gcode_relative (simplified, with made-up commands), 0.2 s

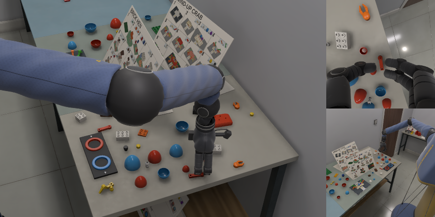R 662 -678 855, 0 0 -100, -74 -67 1, 18, tips 0 -22 158, 15 19 160, -15 19 160. Base. Camera -178 -1279 1999, 55 51 -66, 69 -73 1

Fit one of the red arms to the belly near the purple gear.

G91 G1 X-2.0 Y2.0 Z-12.1 A0.0 B0.2 C8.2 S18.0
M100 (middle) 0.0 1.4 -0.1
